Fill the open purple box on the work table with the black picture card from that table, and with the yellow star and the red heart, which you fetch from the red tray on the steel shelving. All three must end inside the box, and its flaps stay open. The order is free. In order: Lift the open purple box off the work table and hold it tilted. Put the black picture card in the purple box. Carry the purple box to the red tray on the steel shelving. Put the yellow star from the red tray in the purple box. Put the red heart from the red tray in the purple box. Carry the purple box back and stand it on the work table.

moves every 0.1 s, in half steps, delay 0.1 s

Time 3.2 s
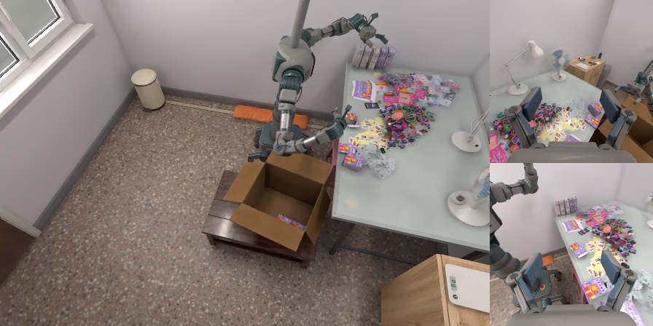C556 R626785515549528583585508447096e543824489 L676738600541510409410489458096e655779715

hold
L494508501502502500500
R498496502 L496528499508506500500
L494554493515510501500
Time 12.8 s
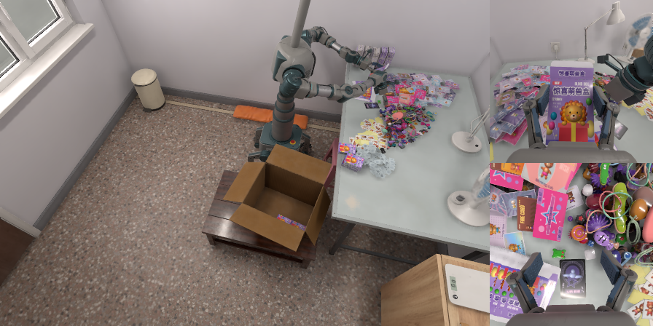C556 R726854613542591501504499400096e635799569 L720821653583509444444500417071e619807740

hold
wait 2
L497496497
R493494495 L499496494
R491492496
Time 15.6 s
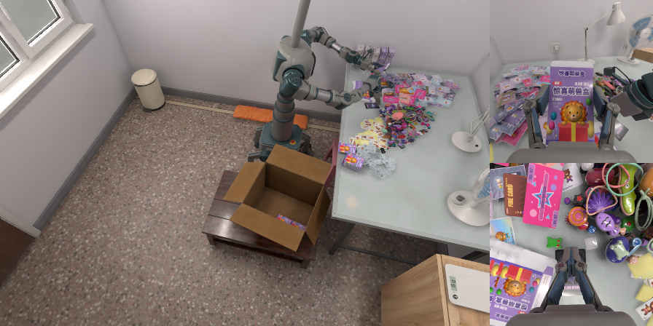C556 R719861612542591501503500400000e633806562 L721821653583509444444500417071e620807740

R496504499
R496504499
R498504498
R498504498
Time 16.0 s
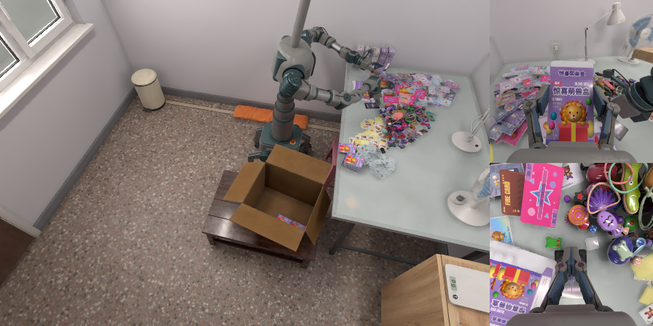C556 R719863613542591501503500400000e633806563 L720820653583509444444500417071e620807740

R498496498
hold
hold
hold
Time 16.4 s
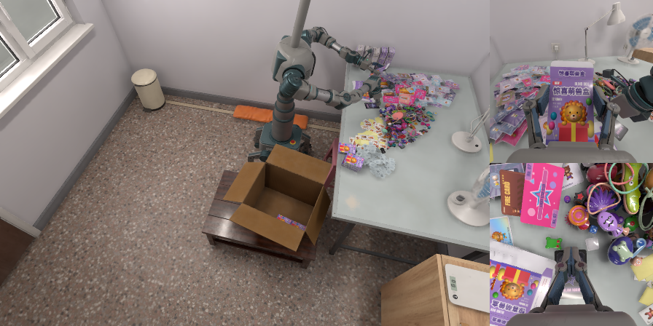C556 R719862613542591501503500400000e633806563 L721820653583509444444500417071e620807740

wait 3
R496498499
R495498497
R498498490
R498500482
R498500474
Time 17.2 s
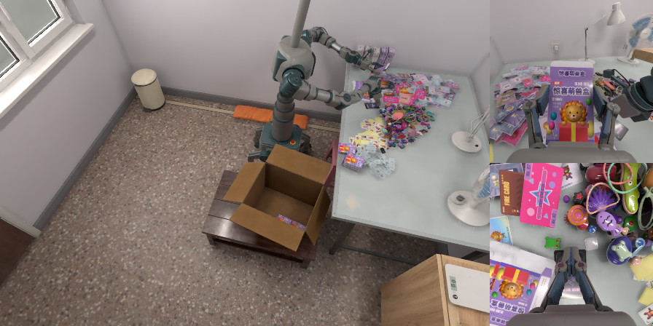C556 R719862611542591501503500400000e633806561 L720820653583508444444500417071e620807740

R498498472
R500494482
R505490493
R520490508
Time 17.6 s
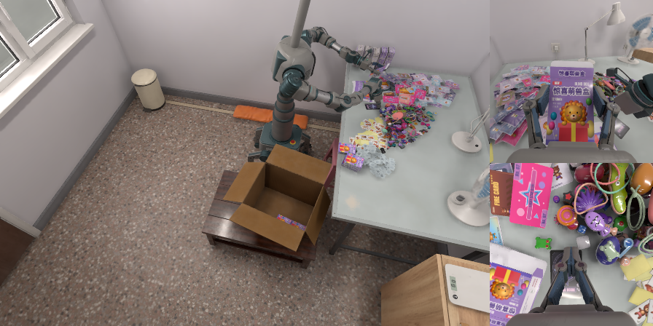C556 R720862608542591501503500400000e633806559 L721821653583509444444500417071e620807740

R530492516
R522498516
R508502506
R494502499
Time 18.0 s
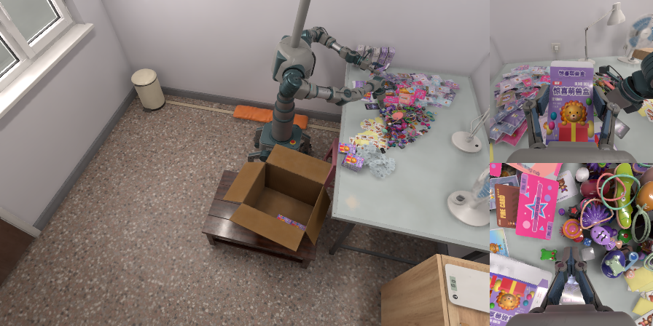C556 R725863610542591501503500400000e634802568 L721821653583509444444500417071e620807740

R481500498
R470500496
R462500494
R454500496
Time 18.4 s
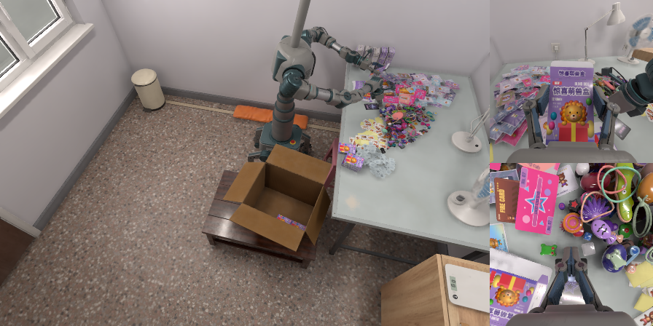C556 R720863610543590501503500400000e633806561 L721821653582509444444500417071e620807740

R446500496
R441500495
R439500495
R441500495
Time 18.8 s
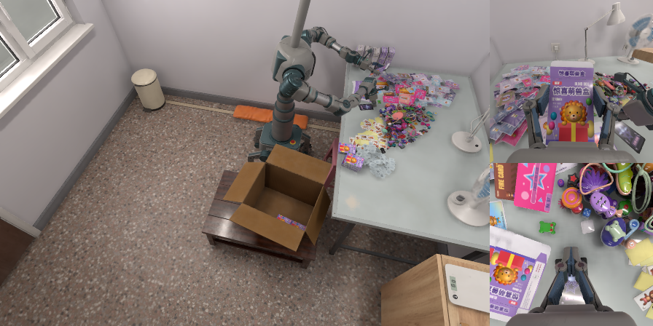C556 R709863610543590501503500400000e630811551 L720820653582509444444500417071e620807740

R442500497500500502500
R442500497
R442500497
R442500497
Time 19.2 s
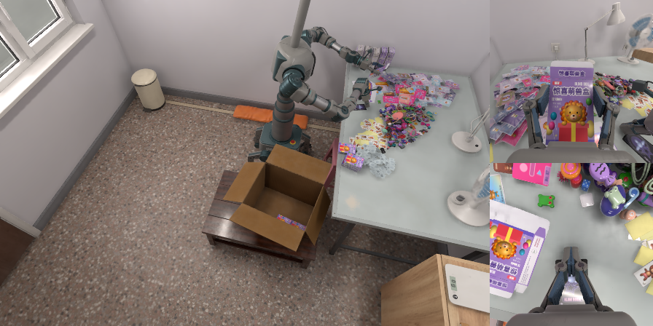C556 R697863609543590501503500400000e627815543 L721820653582509444444500417071e620807740

R444500496
R444500496500500502500
R443500494
R442500497
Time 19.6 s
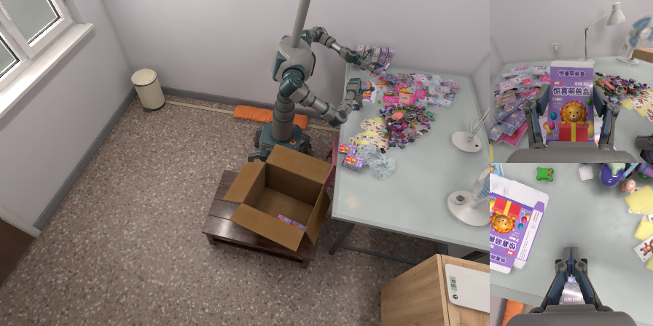C556 R686863609543590501503500400000e624819538 L721820653582509444444500417071e620807740

R446500496
R456500498
R469500497
R481500498
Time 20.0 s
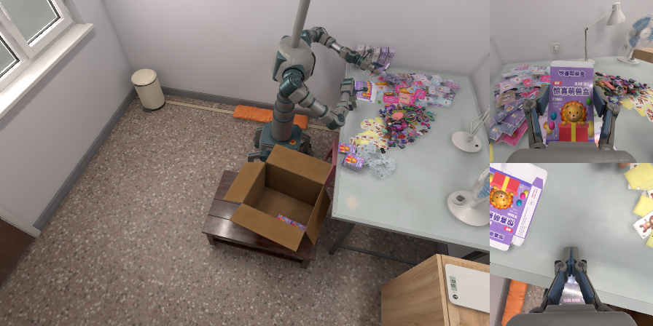C556 R677863609543590501503500400000e621821535 L720820653583509444444500417071e620807740

hold
hold
hold
R498490500500500500515
R498480498500500500540
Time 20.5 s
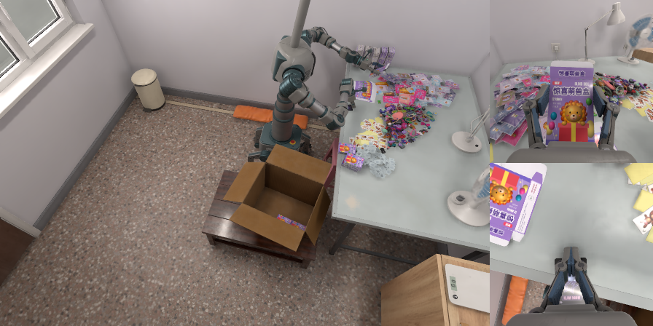C556 R676862609542591501503500400000e621821535 L721821653583509444444500417071e620807740

R496466499500500500540
R489458498500500500540
R485454499500500500540
R483456498500500500540e514478497
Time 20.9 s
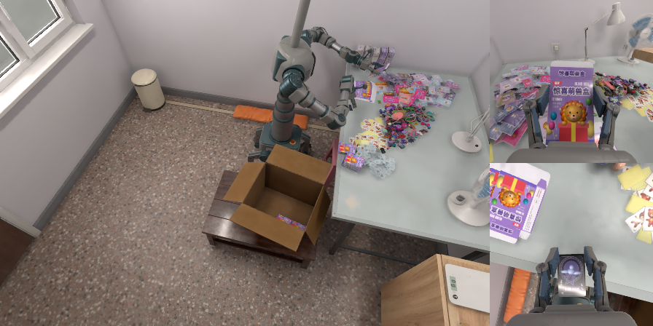C556 R674855609543591501503500400061e623818534 L721820653583508444444500417071e620807740

R485464499500500500536e516472496
R489474498e514474497
R493484497
hold
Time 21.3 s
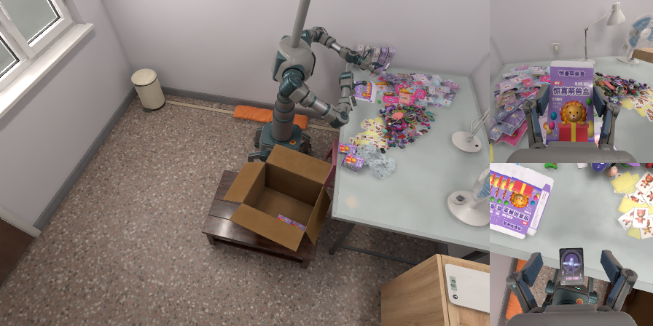C556 R672849608543590501503500400096e625814533 L720820653583508444444500417071e620807740

hold
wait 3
R500498500
hold
R500498500
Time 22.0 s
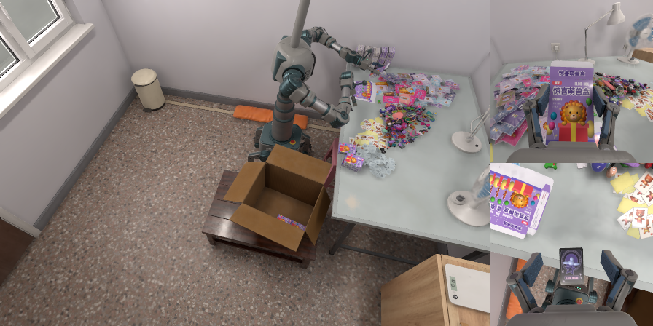C556 R672849609542591501503500400096e625814533 L721820653583509444444500417071e620807740

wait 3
R496498501502500502500
R494502508504496501500
R489508517507492503500
R483516526512488506500e496508501
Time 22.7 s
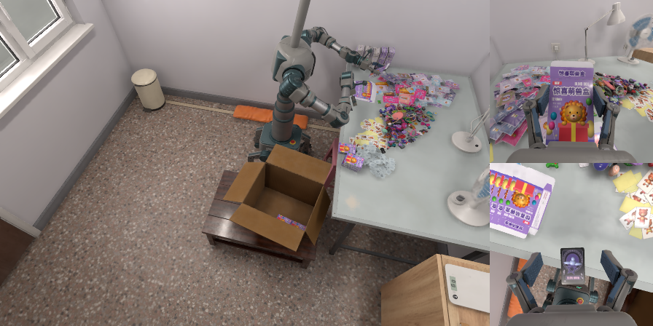C556 R672850610542591504505502400096e625815533 L721820653583509444444500417071e620807740

R478520538518484506500e493510497
R471522545522480507500e491514496
R463522554527478508500e487518497
R456522561531476509500e485522495
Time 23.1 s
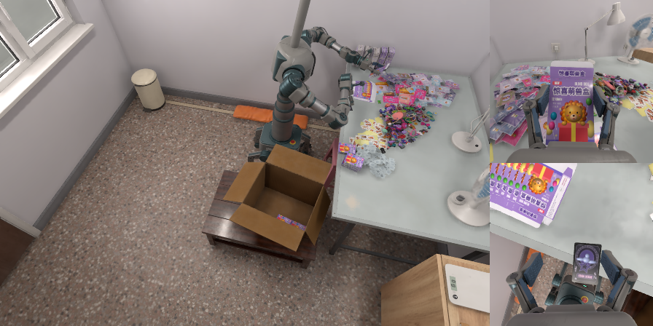C556 R667855619535591521517516403096e623818532 L721821653583509444444500417071e620807740

R450518569537476510500e483524496
R443514574543474511500e480526494
R438504578547474510500e476528493
R435494576554478510500e473530492
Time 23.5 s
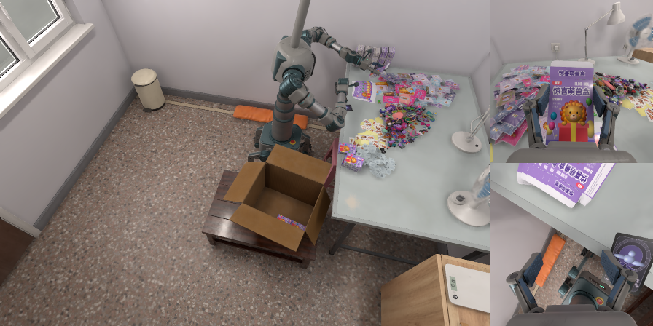C556 R657859635523583551531543415096e618823531 L721820653583509444444500417071e620807740

R434482572558482509500e472532492
R435472568559486509500e470532493
R442460560563492508500e468532493
R452450550567498507500e463532492
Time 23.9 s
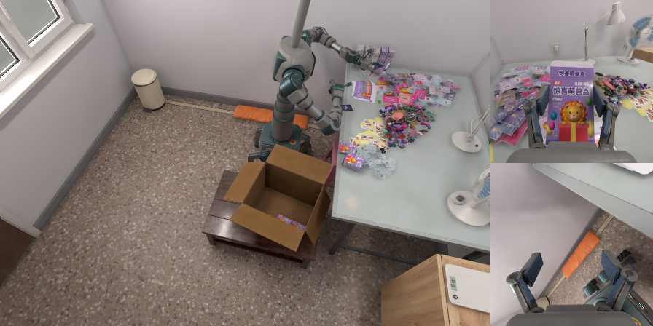C556 R644856650511556582536575444096e612830530 L721820653583509444444500417071e620807740

R463442537567506507500e463532492
R476438522565514508500e464530494
R487440507563522508500
R498442492561528507500
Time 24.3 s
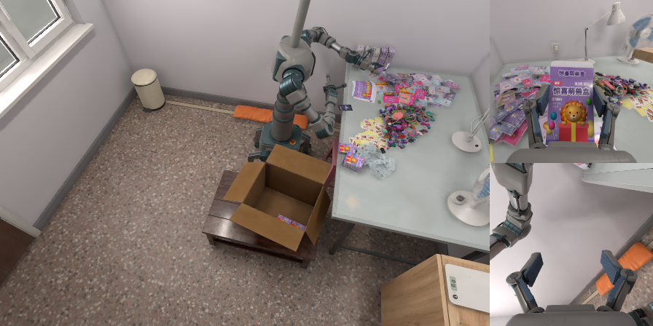C556 R639844657516513598530594482096e603837528 L721821653582509444444500417071e620807740

R506448480557536506500e470520496
R515458466550542505500e469522499
R522474454541548507500e467522501
R526490443535552510500e468520503
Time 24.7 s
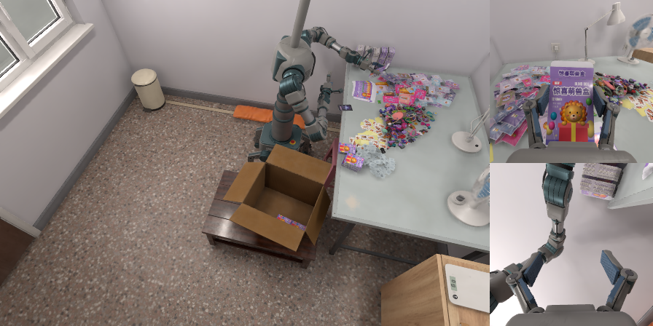C556 R641836652542478588526596511096e595842528 L720821653583509444444500417071e620807740

R528506434528556514500e466520506
R524520427520556514500e466520506
R520532424512556516500e466520506
R513542423506554519500e468518505
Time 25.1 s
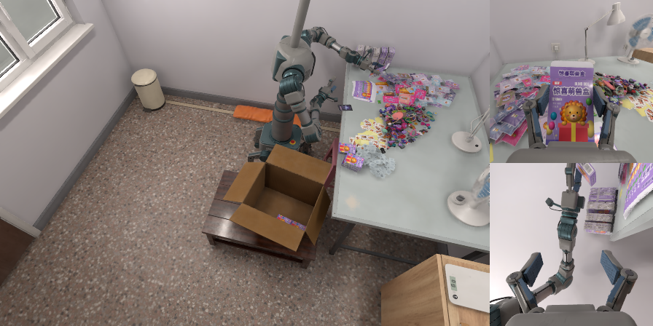C556 R647839638575471560523596518096e588846528 L720820653583509444444500417071e620807740

R504548425502550520500e471516507
R496552427498548519500e473514506
R490552430494544520500e475514506
R486548438492538520500e477512505
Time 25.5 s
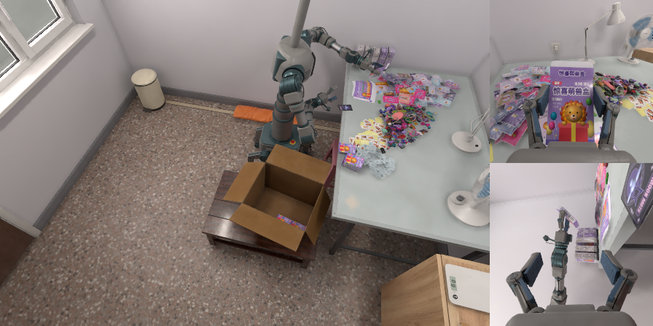C556 R647850622594483530515598511096e582848528 L720820653583509444444500417071e620807740

R484542446492534518500e481510506
R484536455493528516500e485506505
R483530463492522512500e487506505
R486520473494516510500e491504504
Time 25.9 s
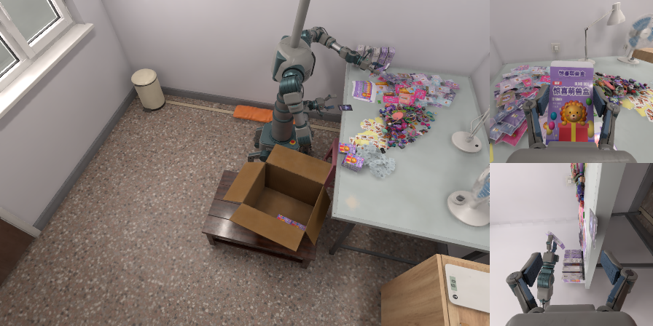C556 R644859611600496509504600503096e579850528 L720820653583509444444500417071e620807740

R490512482497510507500e495504503
R494504491498506502500e499502504
hold
hold
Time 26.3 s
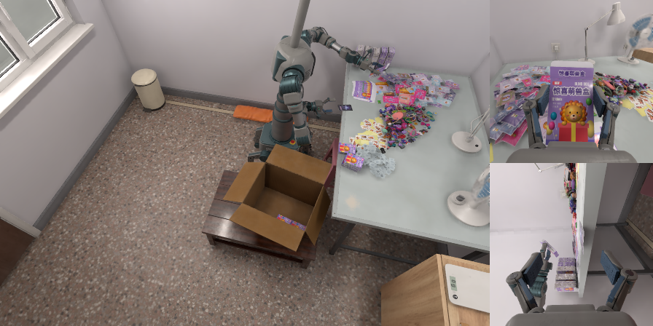C556 R642862608600500502500600500096e578850529 L721820653583509444444500417071e620807740

hold
R502502500500500500478
R508508498500500500460
R514516497500500500460
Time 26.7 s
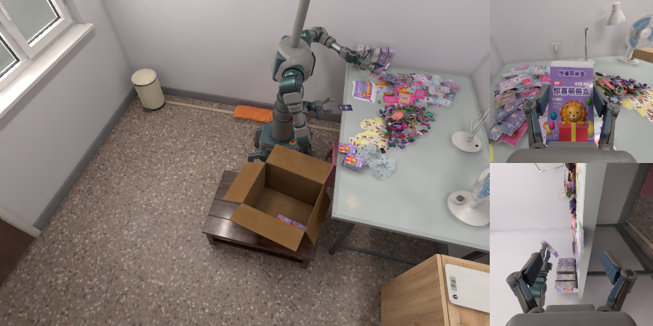C556 R642862608600500502500600500088e578850529 L720820653583509444444500417071e620807740

R518520498500500500460
R520520499500500500477
R520516499502500502485
R522508499
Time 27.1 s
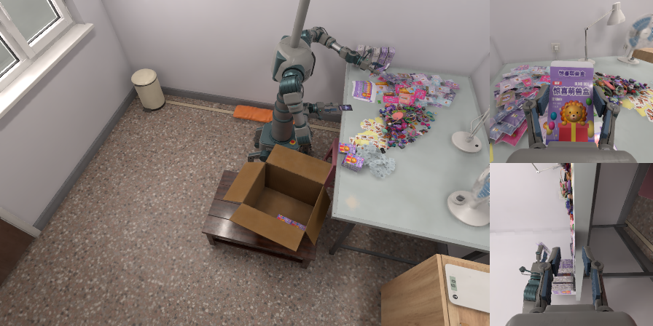C556 R647867608600500502500600500035e579850530 L720821653583509444444500417071e620807740

R524502499500500500483
R522498499
R516498498
hold
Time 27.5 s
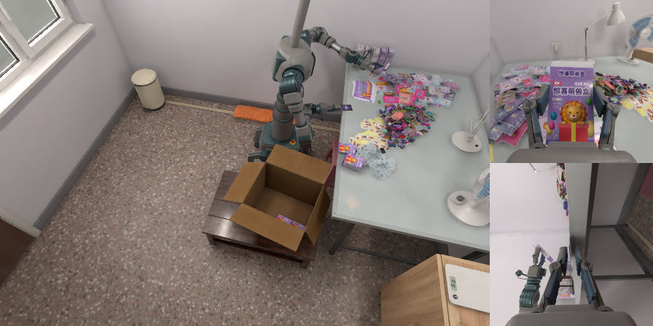C556 R652868608600500502500600500013e582850531 L721820653583509444444500417071e620807740

hold
R498496500500498500487
hold
R498498498500500500500
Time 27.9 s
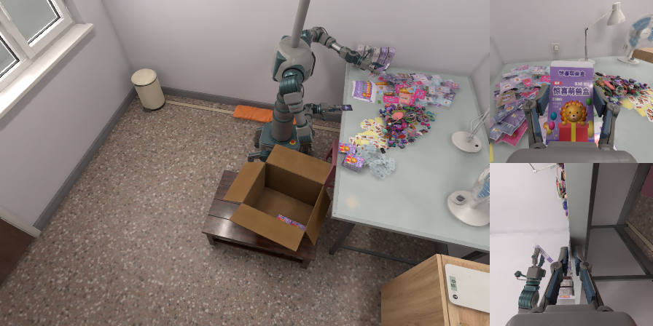C556 R653868608600500502500600500000e582849531 L720820653583509444444500417071e620807740

hold
hold
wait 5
R496492499
R493484497
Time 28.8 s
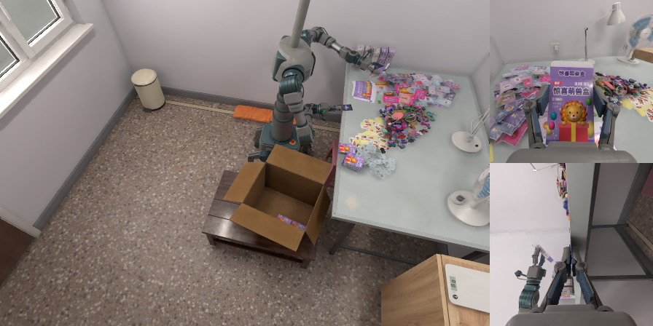C556 R652867608600500502500600500000e582850531 L721821653583509444444500417071e620807740

R498468498502496498500
R507456503503490495500e522484479
R524442505505480493500
R539434508506472490500
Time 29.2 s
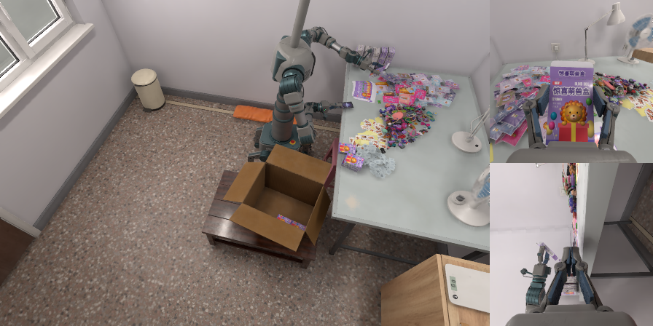C556 R655859609599498510502600502000e585846526 L720820653583509444444500417071e620807740

R549430509508462488500
R554428510508456488500
R551428509506454488500e557426442
R545428506502452491500
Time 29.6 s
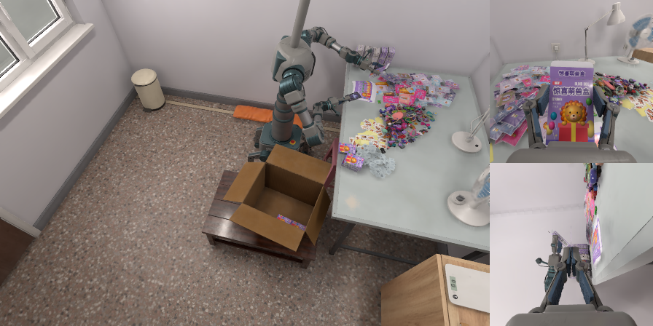C556 R666844611592488538509599509000e596834515 L721820653583509444444500417071e620807740

R533430503497452497500
R524432499494452499500
R517434492490452500500
R509438486484454504500e519414448
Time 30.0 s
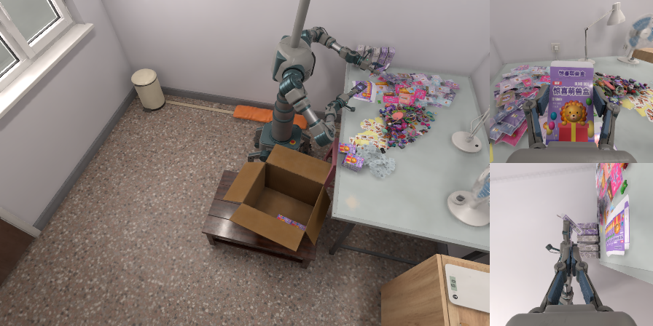C556 R672830611573489567507599509000e602817503 L721820653583509444444500417071e620807740

R501440479481458506500e511414450
R494442473476460510500e494434454
R488446464470464513500e473468461
R483450453467470516500e464488469
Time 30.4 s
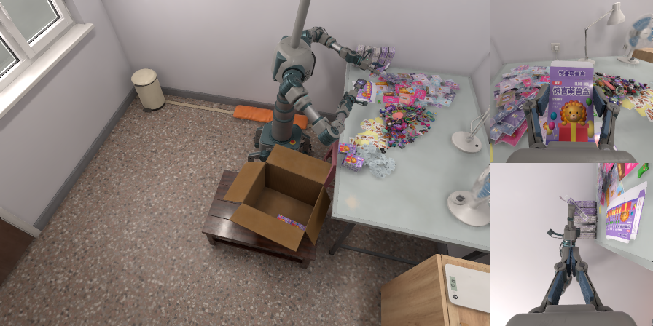C556 R672818605550506586499600493000e601803492 L721821653582509444444500417071e620807740

R481456443463476517500e474468469 L492498494500504500500
R474456438463478517500e486438466 L485504487500508500500
R471458429461484517500 L474512477498518498500
R470464423459488518500 L461518464498528498500
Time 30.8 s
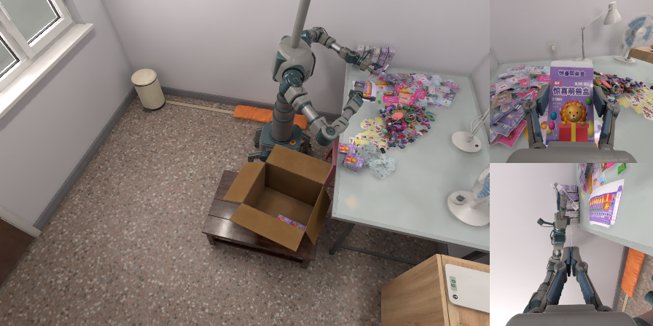C556 R667809592534535587490593466000e595791485 L718822650578508439438500421071e619808740

R472468420459494518500 L447522448498538498500
R474472424461498517500 L437526438498546498500
R480478437468500513500 L432528435496552499500
R484484455477500509500 L432524434496554499500
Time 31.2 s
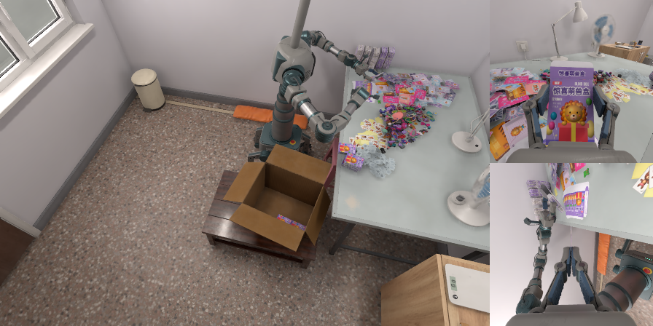C556 R661803577526561575480579442000e590779480 L705828638555506417417499445071e616815737

R490492474487500505500 L430520434496552499500
R495496489 L430514434498552498500
L430510434498554498500
R498500502 L430506436498554498500e543512462
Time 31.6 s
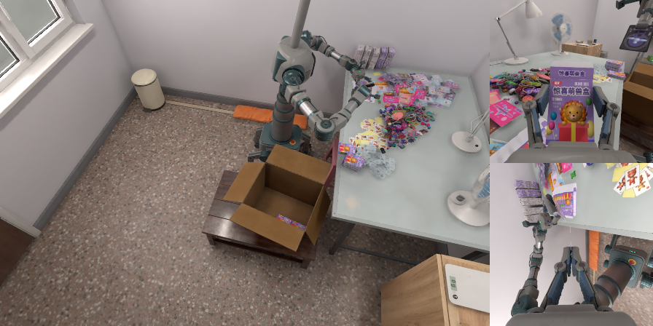C556 R660803574525566571478575438000e589776480 L691832624519503402402499480071e621820731

R499506506 L430500436498552498500e546512457
R500510508 L430496438498552498500e548514450
R502510510 L438494444498548498500e546512449
R502510510 L448492452498540498500
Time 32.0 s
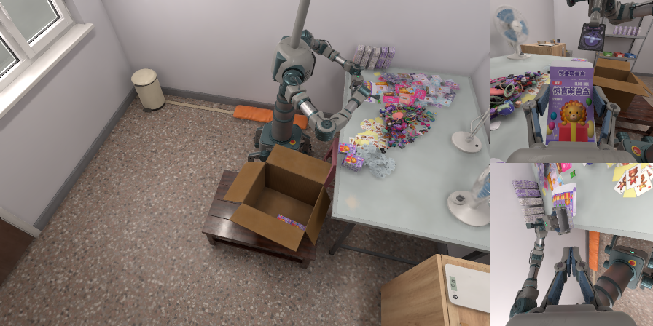C556 R660805575525566571478575438000e590777480 L676833611482501402402499518071e630823722

R500508508 L461492466498528498500
R497504507 L473494480498518500500
L486494491500510500500
R498498500
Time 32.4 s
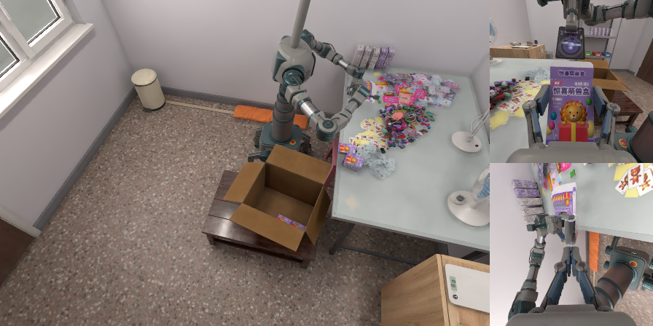C556 R661806576525566571478575438000e591778481 L670832606467500405405500533071e634824716

hold
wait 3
L498498502
hold
L500498502
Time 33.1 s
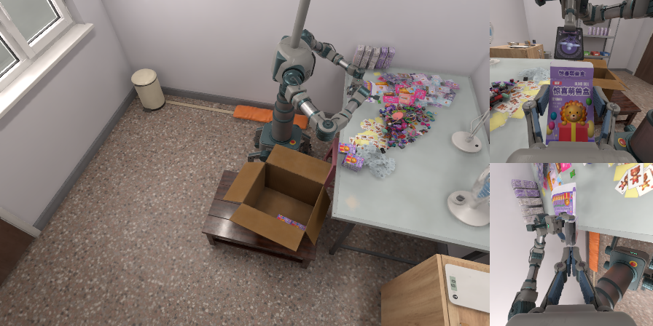C556 R661806576525566571479576438000e591778481 L670832606467500406406500533071e634824716

hold
L498496500
hold
R497500505
R498504511
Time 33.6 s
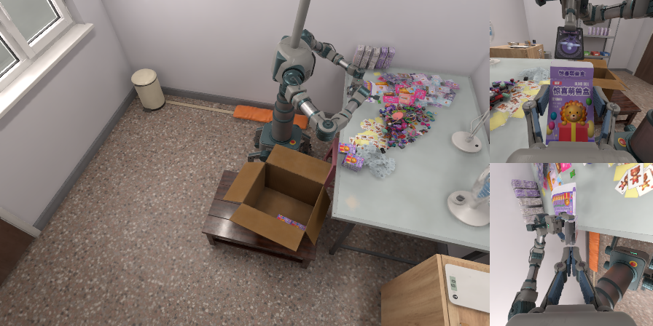C556 R661806576525566571479576438000e592778481 L671832606467500406406500533071e634824716

R498510517
R497516523
R498518525
R501520522
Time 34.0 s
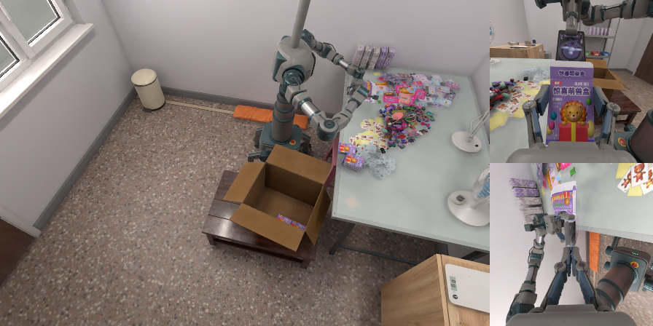C556 R661810580525566571478575438000e594779483 L671832606467500406406500533071e634824716

R502520520
R505520521500502500500
R505522521
R505524523
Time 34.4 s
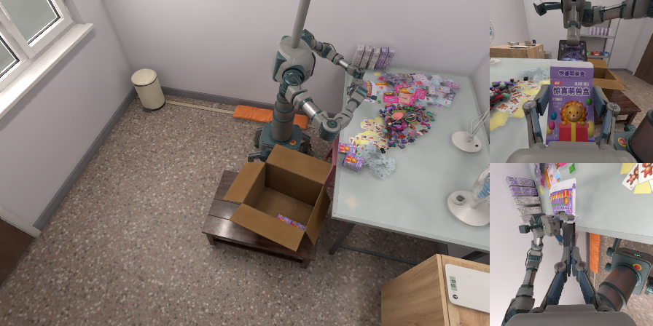C556 R662815585525566571478575438000e598781485 L671832606467500406406500533071e634824716

R506524525
R506526525
R505524521
R502516518
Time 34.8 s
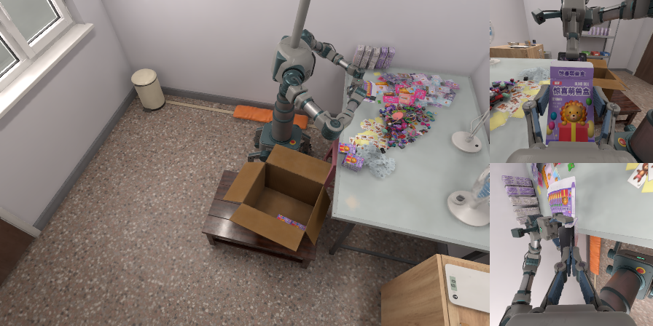C556 R664821590525566571478575438000e602785488 L671832606467500406406500533071e634824716

R501508512e510502506
Re507498505
hold
hold
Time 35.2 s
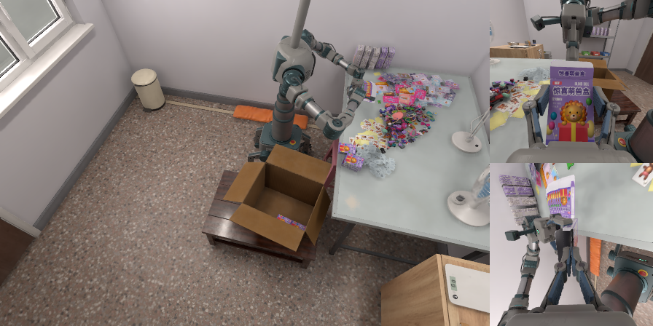C556 R665823592525566571478575438000e604785489 L671832606467500406406500533071e634824716

hold
R498498498500500500510
R498498498500500500506
R498498498
R495500497
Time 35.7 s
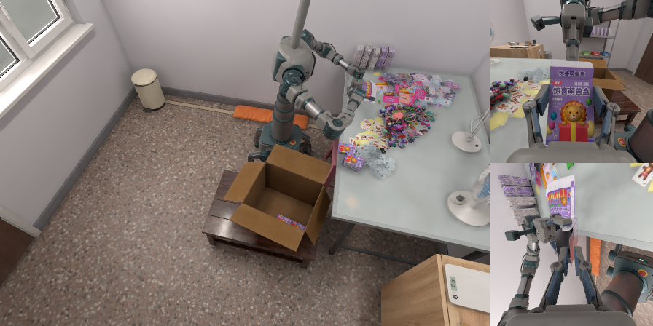C556 R664823592525566571478575438012e603785489 L671832606467500406406500533071e634824716

hold
R498498498
hold
R497496497
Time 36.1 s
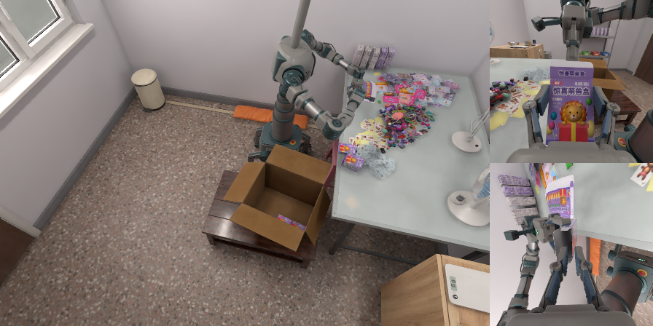C556 R664824591525566571478575438012e603785489 L671832606467500406406500533071e634824716

R493492485
R487488472
R487486468
R490490474
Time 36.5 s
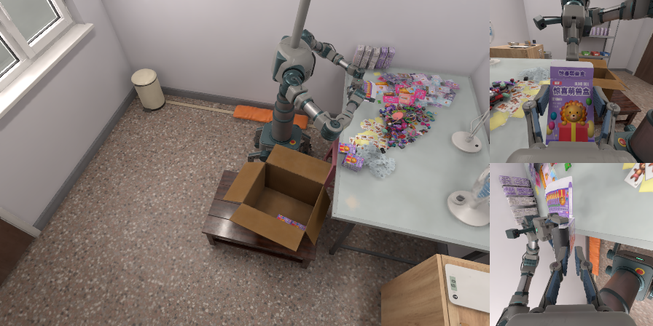C556 R662822587525566571478575438012e599784486 L671832606467500406406500533071e634824716

R493494487
hold
R498496500
hold
R497498497500500498504
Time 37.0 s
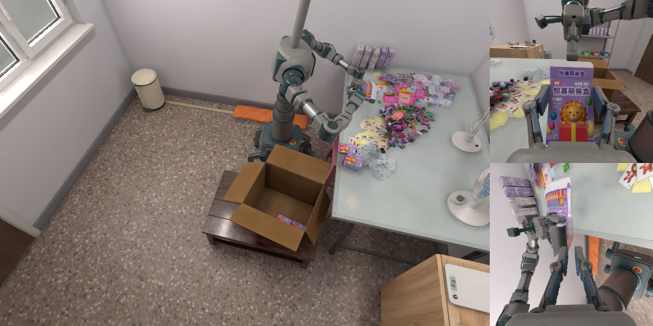C556 R662821585525566571478575438012e597784485 L671832606467500406406500533071e634824716

R490500484497498495500
R481502463491496490508
R468506433485496481500
R457512409480494474505
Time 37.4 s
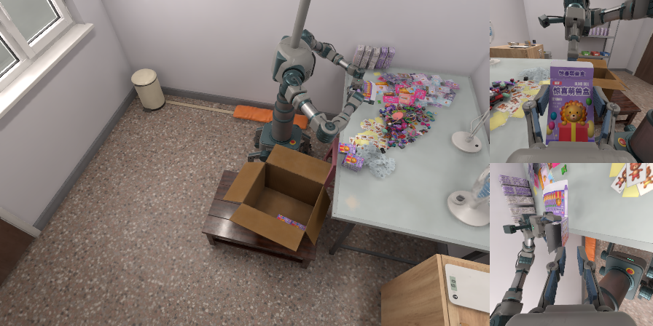C556 R658822577529568567485573433020e589783480 L671832606467500406406500533071e634824716

R449518395474492467500e392482457
R448522389472492465506
R447528391469492464500 L492498502498496500500
R446534397467490462505 L482500504496492499500
